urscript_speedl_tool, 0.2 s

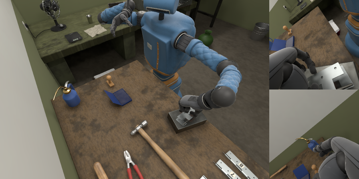R -97 412 861, 26 27 -93, -96 18 -22, 96, tips 17 -13 122, 29 106 123, 6 107 125, -18 107 121. L 231 592 359, 6 99 -9, 73 -10 -67, 10, tips 17 -27 108, 25 -63 109, 6 -45 64, -13 -42 57. Camera 675, -3 76 65, 100 4 0

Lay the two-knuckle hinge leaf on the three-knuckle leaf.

speedl(in_tool([0.000, 0.000, 0.000, 0.00, 0.00, 0.00]), a=5) # right
rq_move(0) # right
set_thumb([0.000, 0.000, 0.000]) # right
set_index([0.000, 0.000, 0.000]) # right
set_middle([0.000, 0.000, 0.000]) # right
set_ring([0.000, 0.000, 0.000]) # right
speedl(in_tool([0.007, -0.004, 0.051, -0.04, 0.02, 0.00]), a=5) # left
rq_move(255) # left
set_thumb([0.000, 0.000, 0.000]) # left
set_index([0.000, 0.000, 0.000]) # left
set_middle([0.000, 0.000, 0.000]) # left
set_ring([0.000, 0.000, 0.000]) # left
